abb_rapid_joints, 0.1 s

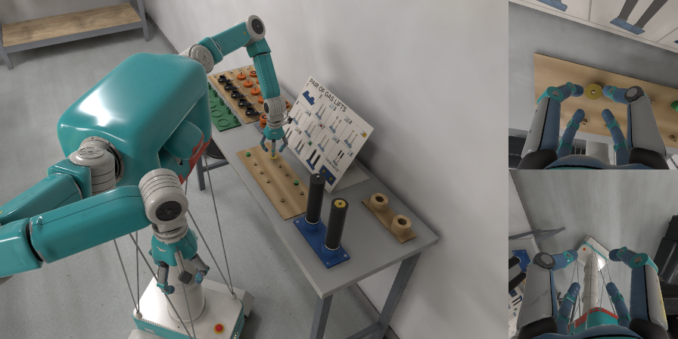R joints 87 106 -67 126 -65 95 46, 308 -402 437, 0 0 -100, -100 8 0, 62, tips 0 -38 123, 38 0 123, 0 38 123, -38 0 123. L joints 39 88 -91 115 -118 41 63, 254 468 50, 0 0 -100, 97 24 1, 42, tips 0 27 123, 28 0 123, 0 -28 123, -28 0 123. Torso joints 583. Base. Camera 592 -782 1120, -24 70 -67, 95 31 -1
T_ROB_R: MoveAbsJ [87.5,105.9,-67.5,126.2,-64.9,94.6,46.4], vmax, fine, tool0;
T_ROB_R: g_MoveTo 62.5;
T_ROB_R: Set_thumb [0.0,-38.0,123.0];
T_ROB_R: Set_index [38.1,0.0,123.1];
T_ROB_R: Set_middle [0.0,37.9,123.1];
T_ROB_R: Set_ring [-38.3,0.0,123.3];
T_ROB_L: MoveAbsJ [39.3,88.5,-91.5,115.1,-118.1,41.0,62.7], vmax, fine, tool0;
T_ROB_L: g_MoveTo 41.5;
T_ROB_L: Set_thumb [0.0,27.2,123.2];
T_ROB_L: Set_index [27.6,0.0,123.1];
T_ROB_L: Set_middle [0.0,-27.7,123.5];
T_ROB_L: Set_ring [-27.6,0.0,123.4];
Set_torso [583.3];
Set_base [0.0,0.0,0.0];

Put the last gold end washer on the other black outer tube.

T_ROB_R: MoveAbsJ [87.5,105.8,-67.5,126.1,-64.9,94.7,46.4], vmax, fine, tool0;
T_ROB_R: g_MoveTo 62.2;
T_ROB_R: Set_thumb [0.0,-37.7,123.0];
T_ROB_R: Set_index [38.6,0.0,123.0];
T_ROB_R: Set_middle [0.0,38.6,123.1];
T_ROB_R: Set_ring [-38.5,0.0,123.2];
T_ROB_L: MoveAbsJ [38.7,87.4,-91.5,114.0,-118.8,40.6,63.1], vmax, fine, tool0;
T_ROB_L: g_MoveTo 41.8;
T_ROB_L: Set_thumb [0.0,26.9,122.8];
T_ROB_L: Set_index [27.1,0.0,123.0];
T_ROB_L: Set_middle [0.0,-27.8,123.4];
T_ROB_L: Set_ring [-27.8,0.0,123.4];
Set_base [0.0,0.1,0.0];
